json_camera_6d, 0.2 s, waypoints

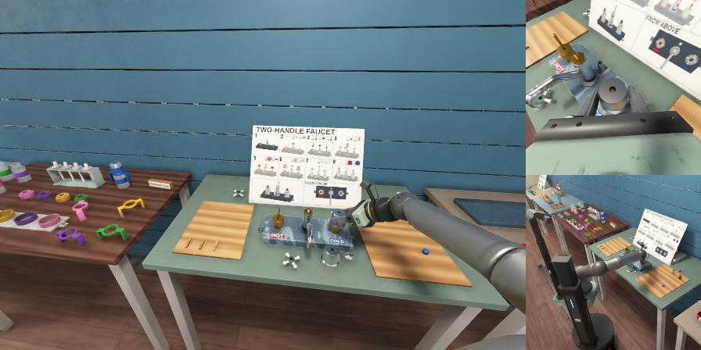R 271 148 742, -53 28 80, 73 -34 60, 51. Base. Camera 595, 0 -87 -49
{"arm": {"position": [0.271, 0.148, 0.742], "rotation": [-0.437, -0.899, 0.027, 0.728, -0.336, 0.597], "gripper": 0.051}, "base": [0.000, 0.000, 0.000]}

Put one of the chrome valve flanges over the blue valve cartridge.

{"arm": {"position": [0.272, 0.163, 0.750], "rotation": [-0.436, -0.900, 0.029, 0.730, -0.335, 0.596], "gripper": 0.048}, "base": [0.000, 0.000, 0.000]}
